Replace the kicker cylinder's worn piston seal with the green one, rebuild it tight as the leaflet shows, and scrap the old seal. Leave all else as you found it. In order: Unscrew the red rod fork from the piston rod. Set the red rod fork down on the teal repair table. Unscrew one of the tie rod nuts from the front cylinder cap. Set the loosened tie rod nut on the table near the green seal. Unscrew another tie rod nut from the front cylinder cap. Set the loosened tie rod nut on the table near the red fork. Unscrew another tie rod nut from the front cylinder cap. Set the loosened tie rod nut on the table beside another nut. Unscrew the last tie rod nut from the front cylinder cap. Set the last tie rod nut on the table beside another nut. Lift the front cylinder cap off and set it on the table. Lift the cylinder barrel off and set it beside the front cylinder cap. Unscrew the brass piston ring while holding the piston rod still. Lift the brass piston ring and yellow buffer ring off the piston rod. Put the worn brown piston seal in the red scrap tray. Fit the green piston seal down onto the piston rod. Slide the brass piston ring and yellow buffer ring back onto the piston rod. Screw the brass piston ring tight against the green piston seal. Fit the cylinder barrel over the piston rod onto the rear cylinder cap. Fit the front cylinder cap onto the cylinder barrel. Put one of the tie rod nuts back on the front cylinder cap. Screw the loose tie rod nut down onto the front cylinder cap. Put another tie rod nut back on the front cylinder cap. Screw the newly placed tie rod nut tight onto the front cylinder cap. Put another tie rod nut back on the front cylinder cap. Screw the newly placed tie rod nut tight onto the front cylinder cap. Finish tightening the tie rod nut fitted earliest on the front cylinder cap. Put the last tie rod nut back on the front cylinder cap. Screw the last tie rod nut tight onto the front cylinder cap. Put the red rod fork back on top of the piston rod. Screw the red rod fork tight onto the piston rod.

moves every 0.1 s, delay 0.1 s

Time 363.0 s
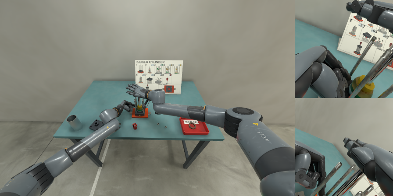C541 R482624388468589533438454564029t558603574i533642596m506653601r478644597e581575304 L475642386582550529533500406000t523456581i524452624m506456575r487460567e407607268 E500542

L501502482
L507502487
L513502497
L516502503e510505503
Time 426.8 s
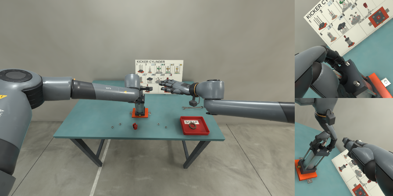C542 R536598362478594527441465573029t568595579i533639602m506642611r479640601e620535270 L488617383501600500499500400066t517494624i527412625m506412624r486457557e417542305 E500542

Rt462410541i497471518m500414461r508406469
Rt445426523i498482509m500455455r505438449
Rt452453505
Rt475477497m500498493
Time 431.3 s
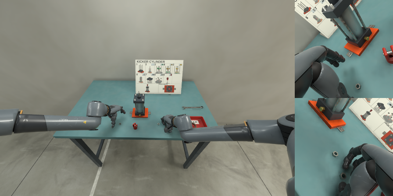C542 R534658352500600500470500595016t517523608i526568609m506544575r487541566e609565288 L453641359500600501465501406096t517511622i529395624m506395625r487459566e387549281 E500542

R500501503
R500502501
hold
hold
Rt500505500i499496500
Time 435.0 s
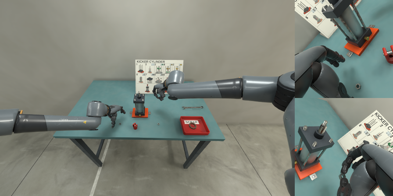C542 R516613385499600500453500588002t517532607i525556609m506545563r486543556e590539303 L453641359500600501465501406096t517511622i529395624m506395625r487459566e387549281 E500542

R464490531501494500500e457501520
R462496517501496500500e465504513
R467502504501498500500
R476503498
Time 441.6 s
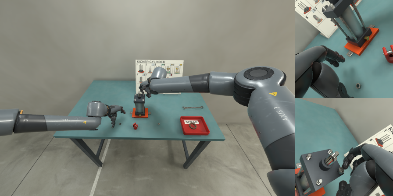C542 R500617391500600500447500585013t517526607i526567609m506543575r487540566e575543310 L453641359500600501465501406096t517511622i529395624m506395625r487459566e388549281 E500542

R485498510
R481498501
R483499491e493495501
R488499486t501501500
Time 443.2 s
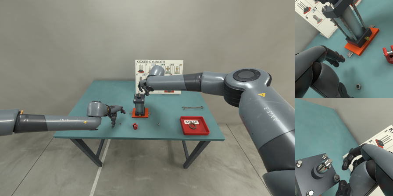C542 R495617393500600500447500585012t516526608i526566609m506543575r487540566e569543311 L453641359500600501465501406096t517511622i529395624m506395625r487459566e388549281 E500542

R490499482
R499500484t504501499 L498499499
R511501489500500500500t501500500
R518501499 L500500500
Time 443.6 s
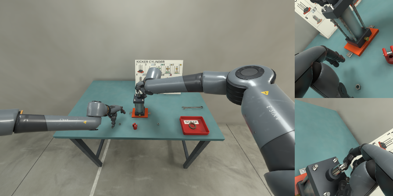C542 R493617387500600501447500585012t518527607i526566609m506543575r487540566e574541310 L453641359500600501465501406096t517511622i529395624m506395625r487459566e388549281 E500542

R520501510 L503500500
R515500515
R508501514
R495499512
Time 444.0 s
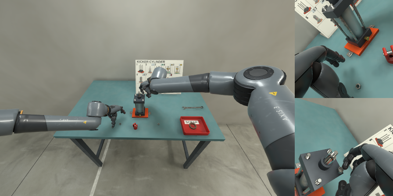C542 R500617391500600500447500585012t518526608i526566609m506543575r487540566e574542310 L453641359500600501465501406096t517511622i529395624m506395625r487459566e387549281 E500542

R485499510
R481499501e484499503
R483500491
R488499486
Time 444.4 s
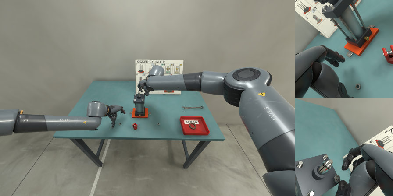C542 R495616393500600500447500585013t516526608i526566609m506543575r487540566e569542311 L453641359500600501465501406096t517511622i529395624m506395625r487459566e388549281 E500542

R490500483t503501500
R500500485t503501499 L498500499
R512501489
R518501499
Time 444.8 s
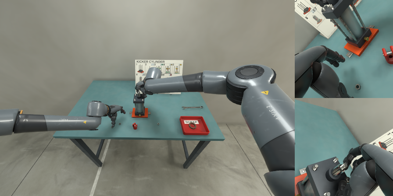C542 R494616387500600500447500585012t517526608i526566609m506543575r487540566e574541310 L453641359500600501465501406096t517511622i529395624m506395625r487459566e388549281 E500542

R520501509
R515500514
R508501514
R499500510 L501500500
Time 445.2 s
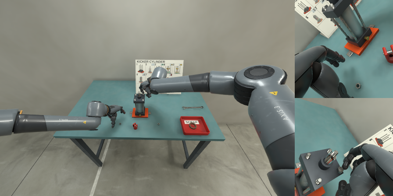C542 R500617391500600500447500585012t518526607i526566609m506543575r487540566e574542310 L453641359500600501465501406096t517511622i529395624m506395625r487459566e387549281 E500542

R494500505t499500500 L500500500
R495499502
hold
hold
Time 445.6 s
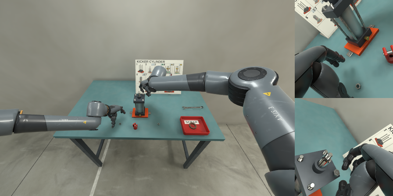C542 R498617393500600500447500585012t517527607i526566609m506543575r487540566e572543310 L453641359500600501465501406096t517511622i529395624m506395625r487459566e388549281 E500542

hold
hold
hold
R495501495e498495500
R491501489
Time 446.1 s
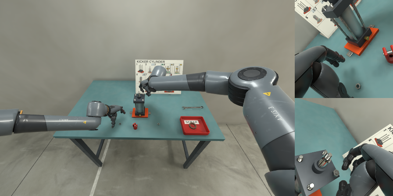C542 R498617392500600500447500585012t517527607i526566609m506543575r487540566e572542310 L453641359500600501465501406096t517511622i529395624m506395625r487459566e387549281 E500542

R492500483
R498499483
R506498494
R513499507
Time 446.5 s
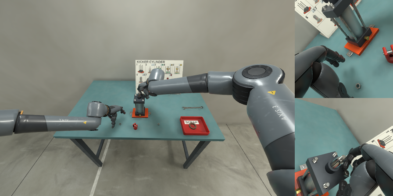C542 R496617387500600500446499584013t517527607i526568610m506543575r487540566e575541309 L453642359500600501465501406096t517511622i529395624m506395625r487459566e388549281 E500542

R514500515
R510500516
R496500514
R485499511
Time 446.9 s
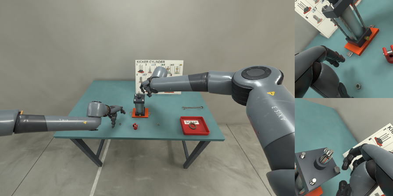C542 R499617393500600500447500585012t517527607i526566609m506543575r487540566e572542310 L453641359500600501465501406096t517511622i529395624m506395625r487459566e387549281 E500542

R480499501
R482499491
R488500486t501500500e499493499
R491500482
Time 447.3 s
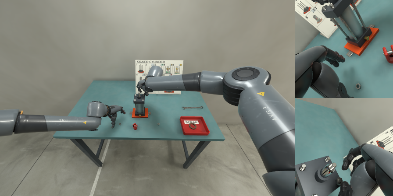C542 R493617392500600500447500585012t513526607i526566609m506543575r487540566e568542310 L453641359500600501465501406096t517511622i529395624m506395625r487459566e387549281 E500542

R498500482t506500500 L498499499
R511501488
R518501499t500501500
R520501509t499500500 L503500501
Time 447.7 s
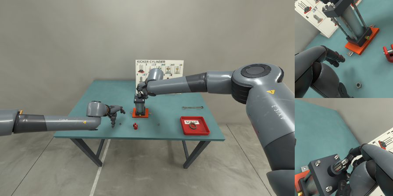C542 R496617387500600501447499585012t518526607i526566609m506543575r487540566e575540310 L453641359500600501465501406096t517511622i529395624m506395625r487459566e388549281 E500542

R515501514
R508501514
R495499514
R485498511
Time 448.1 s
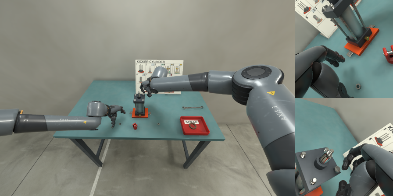C542 R499617393500600500447500585012t517526607i526566609m506543575r487540566e572542310 L453641359500600501465501406096t517511622i529395624m506395625r487459566e387549281 E500542

R481499501e484499503
R482499491
R487499486
R490500482t504501500
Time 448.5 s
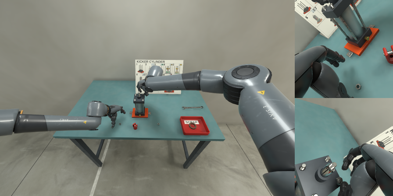C542 R493617391500600500447500585013t513526608i526566609m506543575r487540566e568541310 L453641359500600501465500406096t517511622i529395624m506395625r487459566e387549281 E500542

R499500483t505501500 L498500499
R512501488t502501500 L497500499
R518501499
R520501509t499500500 L503500500
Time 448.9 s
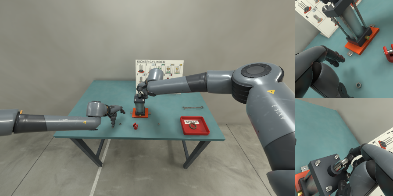C542 R496617387500600501446499584012t518527608i526567609m506543575r487540566e574540310 L453641359500600501465501406096t517511622i529395624m506395625r487459566e388549281 E500542

R516500515
R509501515
R496500514 L501499501
R486498511e480502505 L500499500
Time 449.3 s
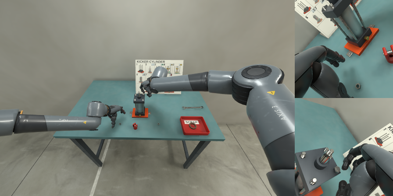C542 R499617393500600500447500585012t517527608i526566609m506543575r487540566e572542310 L453641359500600501465501406096t517511622i529395624m506395625r487459566e387549281 E500542

R480498501
R481499491
R488500486
R491500482t504500500
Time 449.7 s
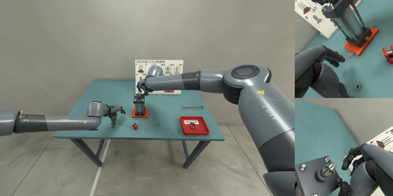C542 R493617391500600500447500585013t513526608i526566609m506543575r487540566e568541311 L453641359500600501465501406096t517511622i529395624m506395625r487459566e387549281 E500542

R499500483t506501499 L498500499
R511501488
R518502499t500501500
R520501509t499500500
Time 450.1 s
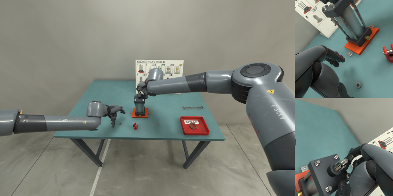C542 R496617387500600501447499585012t518527607i526566609m506543575r487540566e574540310 L453641359500600501465501406096t517511622i529395624m506395625r487459566e388549281 E500542

R515500514e499499500
R509501514 L501500500
R500500509
R495499505
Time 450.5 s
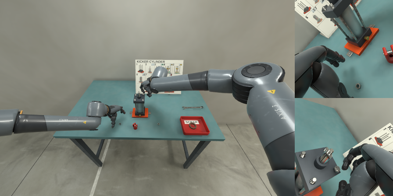C542 R500617392500600500447500585012t517527607i526566609m506543575r487540566e573540310 L453641359500600501465501406096t517511622i529395624m506395625r487459566e387549281 E500542

R495500502
R498500501
hold
hold
R495500495
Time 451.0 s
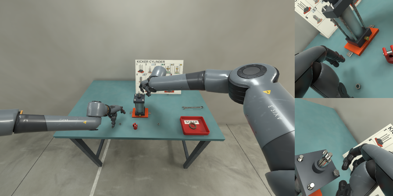C542 R499617393500600500447500585012t517527607i526566609m506543575r487540566e571541310 L453641359500600501465501406096t517511622i529395624m506395625r487459566e387549281 E500542

R490500489
R492500484
R498499483
R507499494
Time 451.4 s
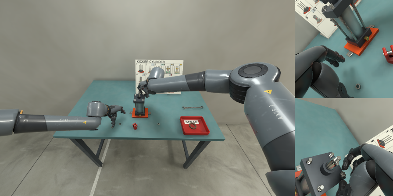C542 R496617388500600500447500585012t517527607i526566609m506543575r487540566e573539309 L453641359500600501465501406096t517511622i529395624m506395625r487459566e388549281 E500542

R513500507
R514501514
R509501515i500497499
R496499514e486503504
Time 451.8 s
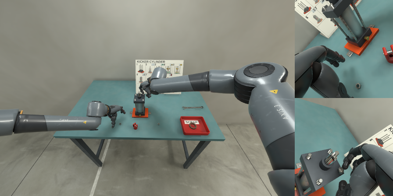C542 R500617391500600500447500585012t517527607i526566609m506543575r487540566e574540310 L453641359500600501465501406096t517511622i529395624m506395625r487459566e388549281 E500542

R485499511e479502505
R480499501
R482499491
R488499486
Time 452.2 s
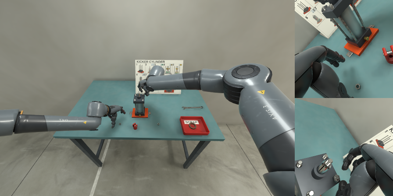C542 R495617393500600500447500585012t515526607i526566609m506543575r487540566e568541311 L453641359500600501465501406096t517511622i529395624m506395625r487459566e388549281 E500542

R491500483t504501500
R500500484t505502500 L498499499
R511501488t502501500
R518501499t500501500
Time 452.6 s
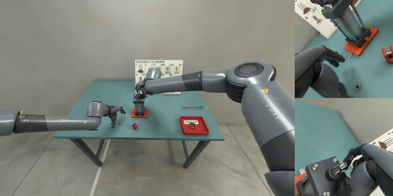C542 R494617387500600501447500585012t518526608i526566609m506543575r487540566e573539310 L453641359500600501465501406096t517511622i529395624m506395625r487459566e388549281 E500542

R520501509t499500500 L503500500
R516500515
R511500516 L501500501
R497499514i500499500e486502504
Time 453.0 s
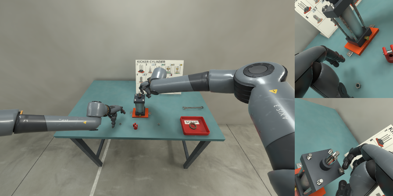C542 R500617391500600500447500585012t517527608i526566609m506543575r487540566e573540310 L453641359500600501465501406096t517511622i529395624m506395625r487459566e387549281 E500542

R485499511
R479499501 L499500499
R481499491
R488499486
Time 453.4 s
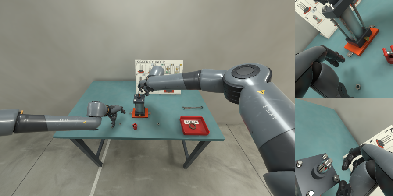C542 R495617394500600500447500585012t515526608i526566609m506543575r487540566e568541311 L453641359500600501465501406096t517511622i529395624m506395625r487459566e388549281 E500542

R491500482
R499500483t505501499 L498500499
R511501488
R518501499t501500500
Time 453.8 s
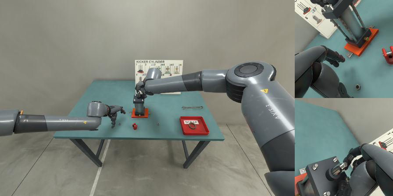C542 R493617387500600501447499585012t518526608i526566609m506543575r487540566e572539310 L453641359500600501465501406096t517511622i529395624m506395625r487459566e388549281 E500542

R521501509t499500500e506497498 L503499501
R516500515
R510501516
R496500513
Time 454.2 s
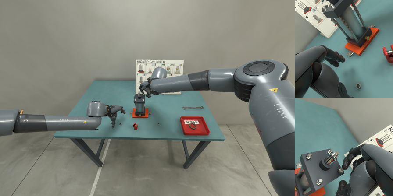C542 R500617391500600500447500585012t517527607i526566609m506543575r487540566e572539310 L453641359500600501465501406096t517511622i529395624m506395625r487459566e387549281 E500542

R486498511
R480498501 L499500499
R482499491
R488499486
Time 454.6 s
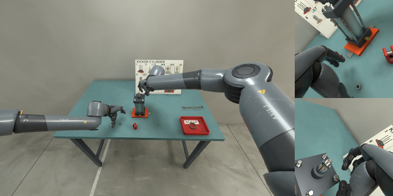C542 R495617393500600500447500585012t515526607i526566609m506543575r487540566e568540311 L453641359500600501465501406096t517511622i529395624m506395625r487459566e388549281 E500542

R490500483t504500500
R499500484t505501500
R512502488e515492496 L497500500
R518501499t500501500 L499500500
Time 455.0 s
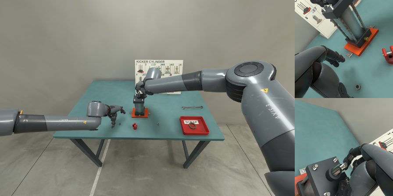C542 R493617387500600500447500585012t518526608i526566609m506543575r487540566e572538310 L453641359500600501465501406096t517511622i529395624m506395625r487459566e388549281 E500542

R520500509t499500500 L502500500
R515500514
R509501514
R501500510
